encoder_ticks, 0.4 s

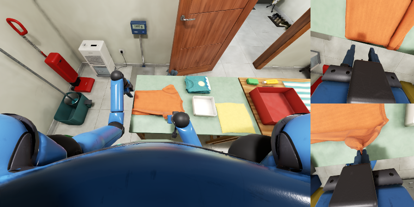R joints -30 -22 142 -10 -102 27, 320 -120 945, 33 0 -94, 0 -100 -1, 4. L joints 2 17 95 11 -107 -89, 547 192 911, 9 -17 -98, -100 -1 -9, 43. Torso joints 718. Base. Head 0 63. Camera 93 0 1624, 45 0 -89, 0 -100 0
1708,1793,3660,1939,888,2352,4,2071,2238,3134,2170,829,1041,43,718,0,0,2048,2047,2766

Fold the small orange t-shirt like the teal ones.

1697,1776,3637,1938,913,2368,6,2071,2238,3134,2170,829,1041,43,718,0,0,2048,2048,2766
